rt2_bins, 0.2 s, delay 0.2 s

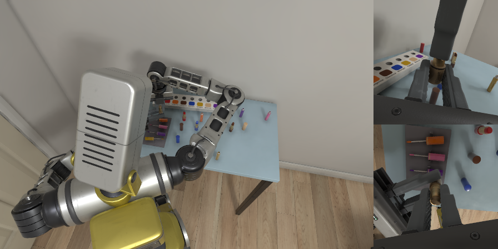R 394 -222 187, -1 1 -100, -21 -98 -1, 14. L 393 -223 149, -2 -100 0, -100 2 0, 18. Base. Camera -216 -89 999, 50 -22 -84, -35 -94 3

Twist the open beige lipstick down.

0 128 128 128 128 128 50 230 128 128 128 128 128 128 255 128 128 128
